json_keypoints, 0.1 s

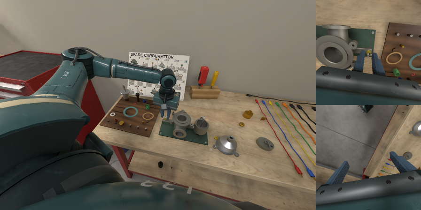R 362 -318 1101, -1 0 -100, 50 87 0, 110. L 441 272 900, 0 -1 -100, -25 97 0, 20. Base. Head 38 42. Camera 96 52 1333, 59 46 -66, 61 -79 0
{"right": {"points": [362.8, -318.1, 1220.6, 329.8, -374.7, 1100.9, 394.3, -261.9, 1100.3]}, "left": {"points": [441.2, 272.6, 1019.7, 435.6, 291.1, 899.6, 445.7, 252.6, 899.8]}, "base": [0.0, 0.0, 0.000], "head": [0.661, 0.725]}

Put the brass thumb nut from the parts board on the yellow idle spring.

{"right": {"points": [362.6, -318.2, 1220.9, 329.5, -374.8, 1101.1, 394.1, -261.9, 1100.6]}, "left": {"points": [429.8, 289.7, 1044.9, 422.4, 307.7, 924.8, 435.9, 270.3, 925.0]}, "base": [-0.1, -0.2, 0.000]}
